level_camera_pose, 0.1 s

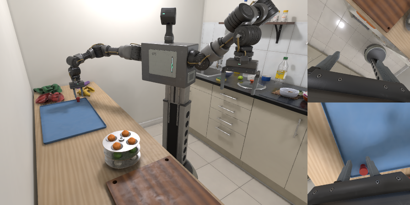R -628 563 1454, 2 100 -3, -86 1 -51, 42. L 346 253 732, 0 100 0, -82 0 57, 110. Base. Camera 643, 0 39 92, 100 0 0
R343641614502600497414501449042 L587563433500600500418500557110 B500500500

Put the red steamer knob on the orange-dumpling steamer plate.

R336643623501600499414500449045
